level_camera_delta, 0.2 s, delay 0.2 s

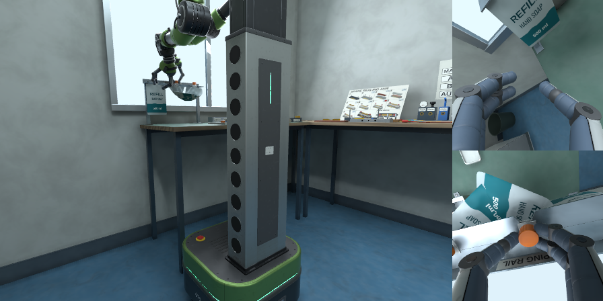R -331 -242 1553, 0 100 0, -88 1 -47, 18, tips 0 -19 145, 12 17 146, -12 16 146. L -363 -182 1283, -56 66 49, 80 59 11, 32, tips 0 25 146, 12 -24 147, -12 -24 147. Base. Camera 864, 0 15 99, 100 1 0

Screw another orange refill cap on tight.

R498500501500500501510t500494500i500507500m500507500 L500500500500500500499i500500499m500500500 B500500500
